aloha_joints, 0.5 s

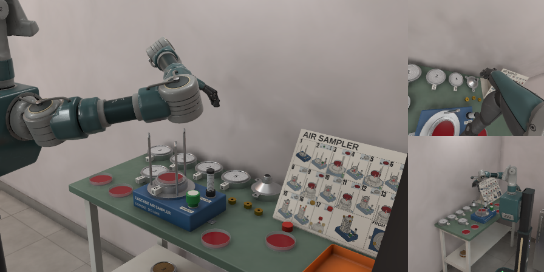R joints 110 60 -94 110 -112 95 -99, 548 -267 324, 0 1 -100, 82 -57 -1, 96, tips 15 -31 112, 21 124 112, 4 124 113, -12 125 109, -28 118 91. Torso joints 657. Base. Camera -645 -1106 772, 78 52 -35, 55 -83 -1
[1.927, 1.045, -1.634, 1.912, -1.961, 1.652, -1.733, 1.00, 0.015, -0.031, 0.112, 0.021, 0.124, 0.112, 0.004, 0.124, 0.113, -0.012, 0.125, 0.109, -0.028, 0.118, 0.091, 0.657, 0.000, 0.000, 0.000]

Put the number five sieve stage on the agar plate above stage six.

[1.770, 0.939, -1.701, 1.581, -2.083, 1.388, -1.847, 1.00, 0.015, -0.031, 0.112, 0.021, 0.124, 0.112, 0.004, 0.124, 0.113, -0.012, 0.125, 0.110, -0.029, 0.120, 0.089, 0.657, 0.000, 0.000, 0.000]
